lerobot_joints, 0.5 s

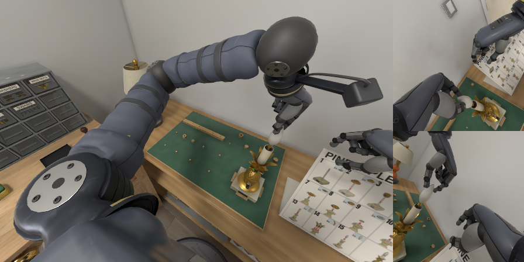R joints 91 64 -81 130 60 -38 40, 498 -97 328, 36 34 -87, 63 60 49, 17, tips 15 25 125, 15 69 125, 6 43 74, -10 40 66, -21 39 59. L joints 95 31 -64 120 73 -98 64, 458 44 361, 1 0 -100, -94 34 -1, 6, tips 15 -32 124, 15 -61 126, 7 -45 64, -10 -41 58, -22 -41 52. Torso joints 659. Base. Camera 113 51 613, 55 44 -71, 63 -78 0
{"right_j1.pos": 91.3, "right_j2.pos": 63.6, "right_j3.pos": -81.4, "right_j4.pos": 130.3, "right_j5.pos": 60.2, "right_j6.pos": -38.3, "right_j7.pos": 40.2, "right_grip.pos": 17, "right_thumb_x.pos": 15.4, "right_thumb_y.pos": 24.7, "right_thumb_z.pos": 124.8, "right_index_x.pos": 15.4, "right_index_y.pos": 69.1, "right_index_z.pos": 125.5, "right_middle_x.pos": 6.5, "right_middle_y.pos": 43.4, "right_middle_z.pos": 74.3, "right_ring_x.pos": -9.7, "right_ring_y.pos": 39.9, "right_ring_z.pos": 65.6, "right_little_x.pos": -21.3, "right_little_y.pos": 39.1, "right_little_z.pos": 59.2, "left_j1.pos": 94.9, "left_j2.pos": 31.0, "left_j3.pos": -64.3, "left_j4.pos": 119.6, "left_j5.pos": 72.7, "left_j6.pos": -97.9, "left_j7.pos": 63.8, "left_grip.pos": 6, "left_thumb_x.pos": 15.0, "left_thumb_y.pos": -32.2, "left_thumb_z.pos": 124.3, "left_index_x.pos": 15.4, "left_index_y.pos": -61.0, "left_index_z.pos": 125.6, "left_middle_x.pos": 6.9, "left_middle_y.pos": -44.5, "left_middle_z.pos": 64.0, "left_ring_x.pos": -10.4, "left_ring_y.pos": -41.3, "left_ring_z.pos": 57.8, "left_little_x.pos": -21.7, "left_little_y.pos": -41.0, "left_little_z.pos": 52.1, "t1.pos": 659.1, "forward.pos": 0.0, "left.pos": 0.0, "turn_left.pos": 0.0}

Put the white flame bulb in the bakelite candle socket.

{"right_j1.pos": 91.3, "right_j2.pos": 63.6, "right_j3.pos": -81.4, "right_j4.pos": 130.3, "right_j5.pos": 60.2, "right_j6.pos": -38.3, "right_j7.pos": 40.2, "right_grip.pos": 17, "right_thumb_x.pos": 15.5, "right_thumb_y.pos": 24.7, "right_thumb_z.pos": 124.8, "right_index_x.pos": 15.4, "right_index_y.pos": 69.3, "right_index_z.pos": 125.4, "right_middle_x.pos": 6.4, "right_middle_y.pos": 43.3, "right_middle_z.pos": 73.5, "right_ring_x.pos": -9.7, "right_ring_y.pos": 39.8, "right_ring_z.pos": 65.5, "right_little_x.pos": -21.0, "right_little_y.pos": 39.1, "right_little_z.pos": 59.3, "left_j1.pos": 93.5, "left_j2.pos": 31.4, "left_j3.pos": -65.2, "left_j4.pos": 120.9, "left_j5.pos": 70.9, "left_j6.pos": -97.0, "left_j7.pos": 64.5, "left_grip.pos": 0, "left_thumb_x.pos": 15.6, "left_thumb_y.pos": -39.9, "left_thumb_z.pos": 122.3, "left_index_x.pos": 16.6, "left_index_y.pos": -53.4, "left_index_z.pos": 123.5, "left_middle_x.pos": 6.9, "left_middle_y.pos": -44.5, "left_middle_z.pos": 63.9, "left_ring_x.pos": -10.0, "left_ring_y.pos": -41.1, "left_ring_z.pos": 58.0, "left_little_x.pos": -21.2, "left_little_y.pos": -40.6, "left_little_z.pos": 52.3, "t1.pos": 659.1, "forward.pos": 0.0, "left.pos": 0.0, "turn_left.pos": 0.0}
